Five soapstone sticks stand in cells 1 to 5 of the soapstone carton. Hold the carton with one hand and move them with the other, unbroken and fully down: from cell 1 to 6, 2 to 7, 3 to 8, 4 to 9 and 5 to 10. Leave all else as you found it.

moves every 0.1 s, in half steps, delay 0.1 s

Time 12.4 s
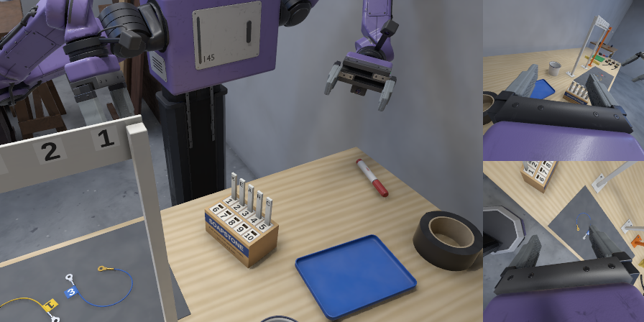C537 R448592390528590467486470406094e371590439 L555581409458507409409490541094e577514514

hold
R500496500 L500496500
R500484500e500484500 L500484500e500484500
R500468500e500468500 L500468500e500468500
R500452502e500452498 L500452500e500454502
R500444502e500448496 L500444502e498450506
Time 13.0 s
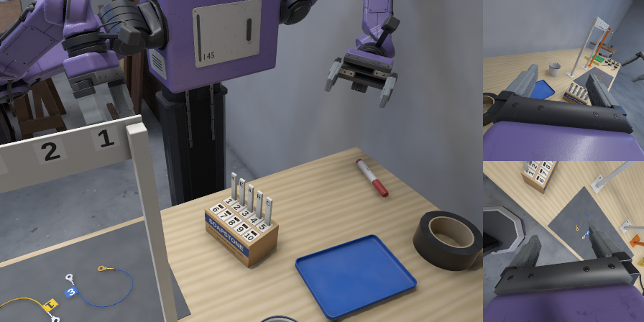C537 R448588390528590467486470406094e371585438 L555577409458507409409490541094e577509514

R500442500e500448496 L500442502e498448506
R500446500e500448498 L500446500e498448504
R500452500e500452500 L500450500e500452500
R500456500e500454502 L500454500e500454498
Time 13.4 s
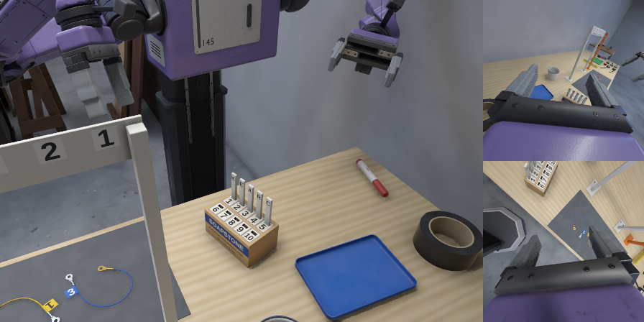C537 R448577390528590467486470406094e371575438 L555566409459507409409490541094e577499515

R500456500e500454502 L500456500e502454498
R500452500e500452500 L500454500e500452498
R500452500e500452500 L500452500e500452500
R500460500e500458502 L500458500e502456496
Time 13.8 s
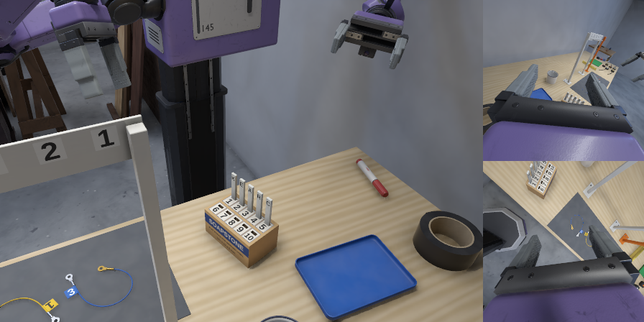C537 R448567390528590467486470406094e371566438 L555556409458507409409490541094e577491515

R500474500e500470506 L500474500e504468492
hold
hold
hold
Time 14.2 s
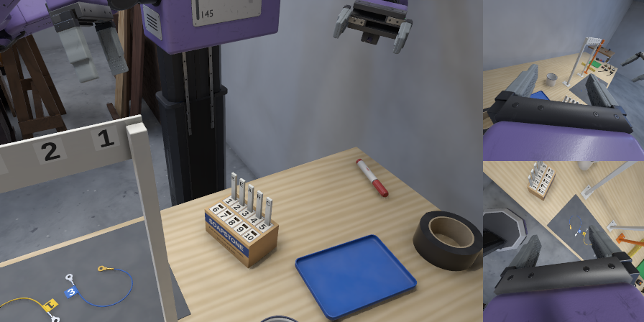C537 R448564390528590467486470406094e371562439 L555553409458507409409490541094e578487514

hold
hold
hold
Le535518519
Le567540538
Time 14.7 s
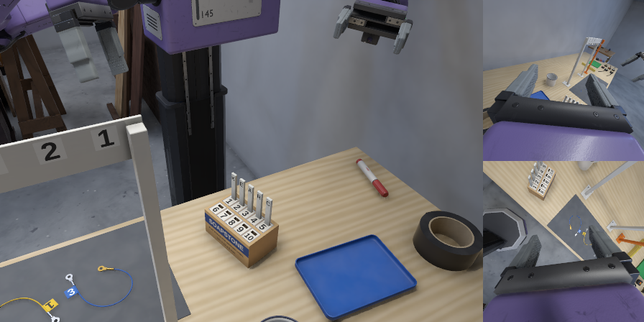C537 R448564390528590467486470406094e371562439 L555553409458507409409490541094e579487515

Le586560549
Le582570549
Le576576547
Le569582543
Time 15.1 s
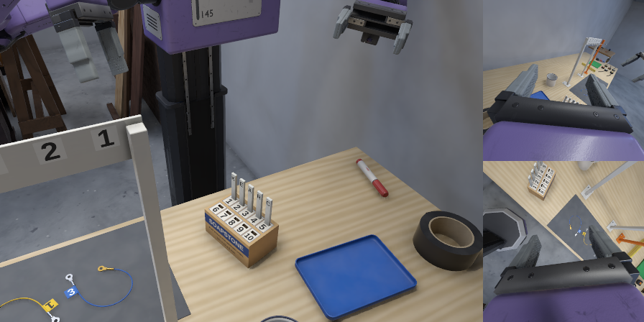C537 R447564390528590467486470406094e371562439 L554553408458507409409490541094e593498523

L504502502
L512502504500500500500
hold
hold
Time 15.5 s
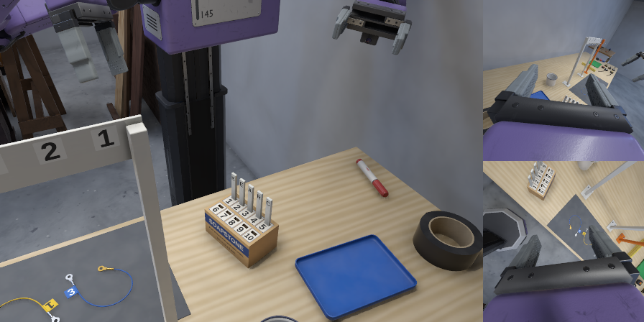C537 R448564390528590467486470406094e371562439 L555553408458507409409490541094e593498523

hold
R516526503510502502500 L486512501502512494500
R534554505520506507500 L470526501506524488500
R550582506526510509500 L460536501509532484500
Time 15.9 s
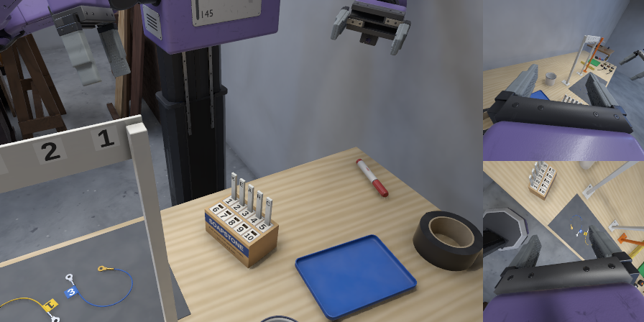C537 R451568391526592472486475404094e371560437 L552555409453510412412493547094e593498521

R554594504528514507500 L456540500509534482500
R556602508526516503500 L456540502509536482500
R554606510522516501500 L454540504509536482500
R554606512516518499500 L456540506509536482500
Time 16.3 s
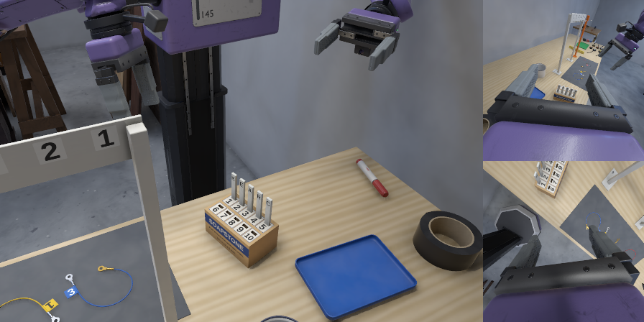C537 R462590392520597487476492403094e374553430 L543564409434522428426500567094e589497513

R552606512512520494500 L456540506509534482500
R552606512506522490500 L458540504511534482500
R552608512501524484500 L458540504511536482500
R550606512493526480500 L458540506511536482500
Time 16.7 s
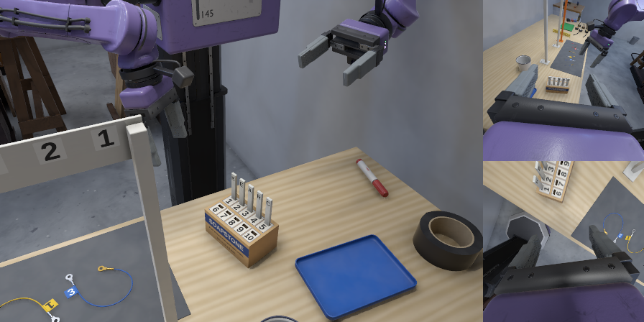C537 R472610394523596487462497408094e378544423 L535571410423535446443502582094e583496503

R548600514489526476500 L460540507509536484500e458502444
R542588514483526471500 L460538507509534484500
R538574513481524469500 L460540507509534482500
R532558513477522467500 L460538507509536482500
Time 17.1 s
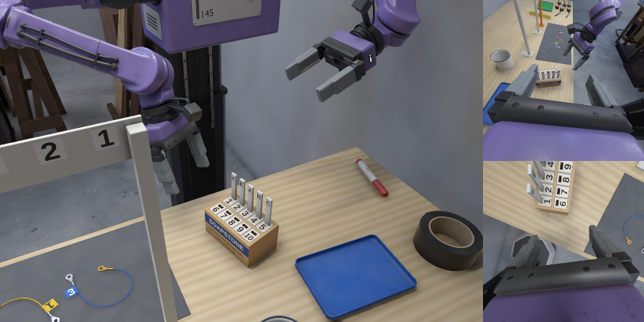C537 R478624395534591474448495415094e384540417 L529578411418544464461502592094e575497493

R528544511477520467500 L462538507509536482500
R524532511475520465500 L462538507509536482500
R522524509475518465500 L464538507509534484500
R518516509475516465500 L470530505507526486500
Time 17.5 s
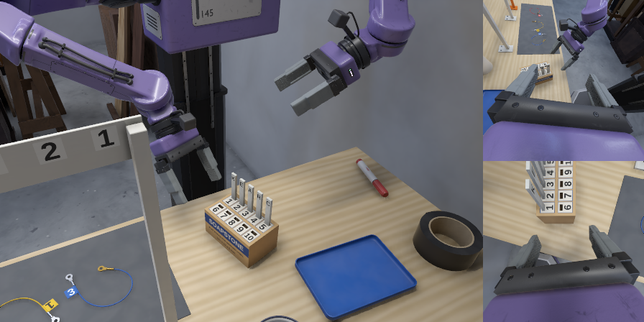C537 R482632397546577456436495423094e387544414 L521585412418555486484500599094e567501484

R516510507475514465500 L480522505504518490500
R514502507475514465500 L490512504502510494500
R514496509475514467500
R510496506481510473500
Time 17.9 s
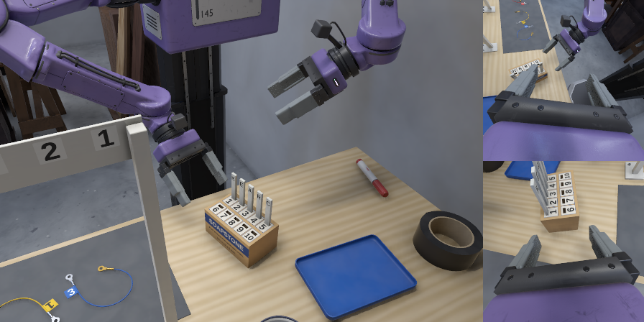C537 R485633398556558441428498430094e391549410 L518588413419559495492498600094e564503481

R506496504487506482500
hold
hold
hold
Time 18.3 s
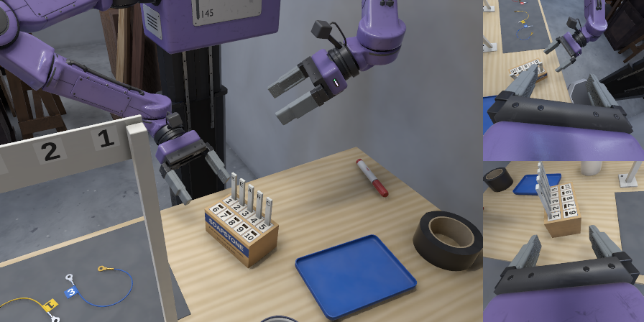C537 R486633399559550436426500432094e393552409 L519588413419559495492498600094e564503481

hold
hold
Le528510507
Le558524514
Le575536521
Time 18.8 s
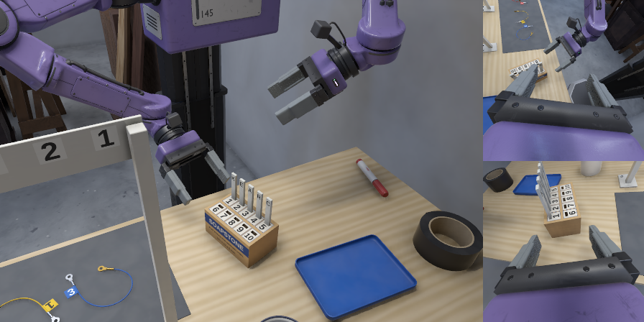C537 R485633399559550436426500432094e393552409 L518588413420559495492498600094e568505482

Le575544521
Le571550521
Le567554520
Le561562518
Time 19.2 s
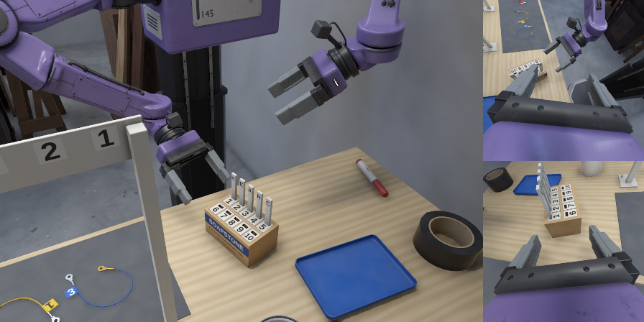C537 R486632399559550436426500432094e393552409 L519588413419559495492498600094e582514486

Le553562518
L502500500e547566518
Le541570516
L502500500e535570515
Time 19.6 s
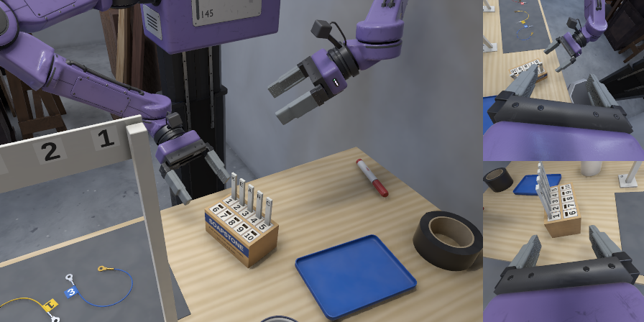C537 R486633399559550436426500432094e393552409 L518588413419559495492498600094e591526489

L502500500e524554511
hold
hold
hold
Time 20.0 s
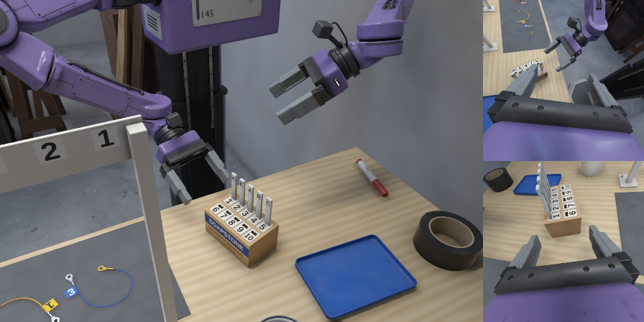C537 R486632399559550436426500432094e393552409 L519588413419559495492498600094e594533490

R504504494 L494514500498504492500
R511510486 L490528498499506482500
R517514481 L484542497499510472500
R519516477 L482548495499512466500
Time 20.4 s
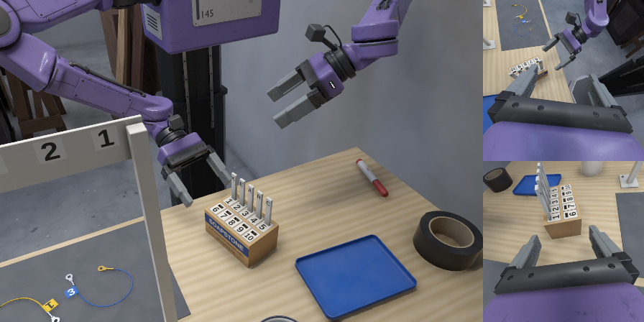C537 R487634397559550436426500432094e396552408 L517592412425566497496500600094e591530487

R521518477 L482552495497512462500
R523518475 L482552495497512462500
R523518477 L484550497497512462500e447480462
R523516477 L484550497497512464500e443484462
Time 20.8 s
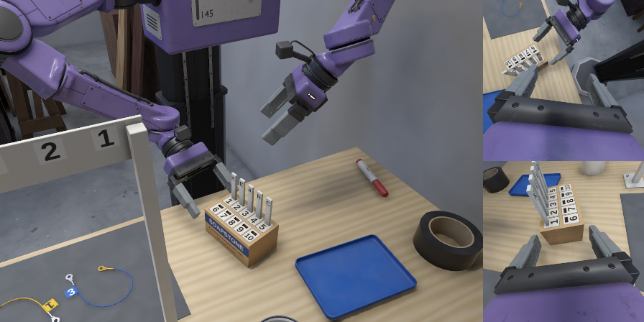C537 R491637392559550436426500432094e402553404 L514602412443582502504501600094e581525480

R523516477 L484550495497512464500e437482464
R521516477 L484548495497512464500e433482466
R515512483 L488536498499510472500
R510508488 L492522498499506480500
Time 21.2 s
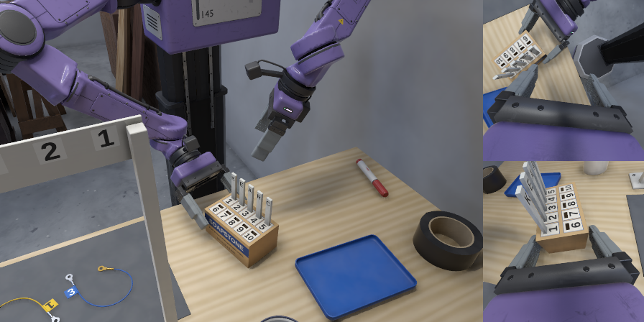C537 R495640388559550436426500432094e407554402 L511611411463593504512500599094e570523473

L496512500
hold
L502500500
R500500502500500500484
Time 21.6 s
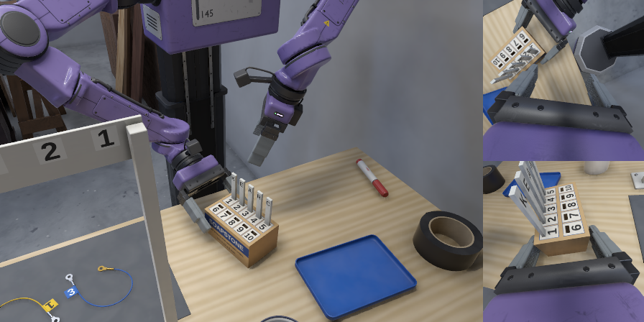C537 R496641387559550436426500432094e407554402 L511612411467594504513500599094e567522472

hold
hold
R500500500
hold
R500500500500500500493
